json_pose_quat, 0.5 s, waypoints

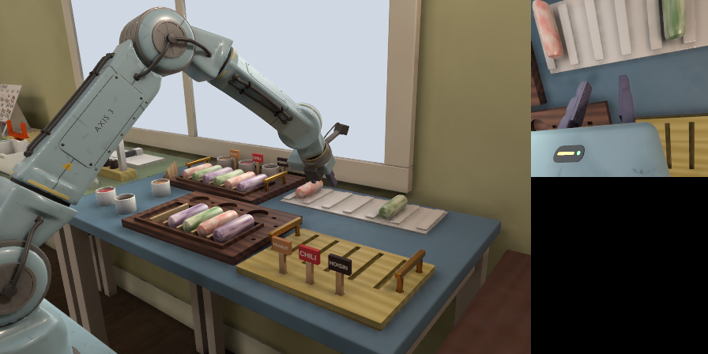R 738 -99 104, 62 2 -78, 4 -100 1, 42. Base. Camera -89 -627 415, 72 63 -29, 65 -76 -5
{"arm": {"position": [0.738, -0.099, 0.104], "rotation": [0.004, -0.944, -0.022, -0.329], "gripper": 0.042}, "base": [0.000, 0.000, 0.000]}

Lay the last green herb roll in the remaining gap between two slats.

{"arm": {"position": [0.862, -0.220, 0.072], "rotation": [0.000, -0.951, -0.022, -0.308]}}
